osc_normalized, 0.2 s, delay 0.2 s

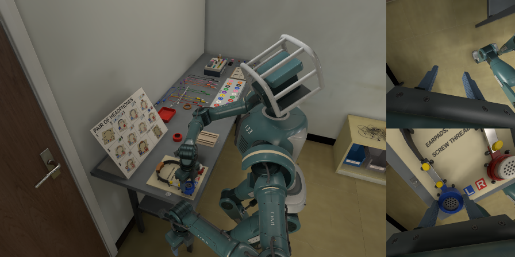R 349 112 46, 0 0 -100, -50 -87 0, 55. L 304 400 66, 1 1 -100, -59 -81 -1, 57. Base. Camera 177 812 950, 16 -76 -62, -98 -20 0

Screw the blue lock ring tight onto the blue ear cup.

[-0.001, -0.002, -0.002, 0.000, 0.003, -0.359, 0.20, 0.000, 0.000, 0.000, 0.000, 0.000, 0.000, -0.04, 0.000, 0.000, 0.000]
